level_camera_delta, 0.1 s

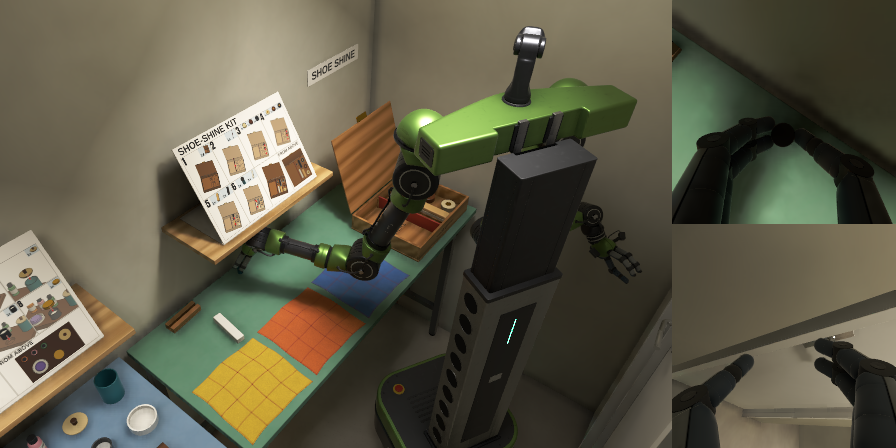R 955 1263 1207, 51 29 -81, -12 -91 -40, 66, tips 0 -42 145, 12 41 147, -12 41 146. L -332 1348 1345, -46 88 7, 14 0 99, 20, tips 0 19 145, 12 -18 146, -12 -18 147. Base. Camera 2240, 0 66 75, 100 0 0

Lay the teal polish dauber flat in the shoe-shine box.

R500500500t500499500i500500500m500500500 L500500500500500500492t500496500i500505500m500505500 B500500500
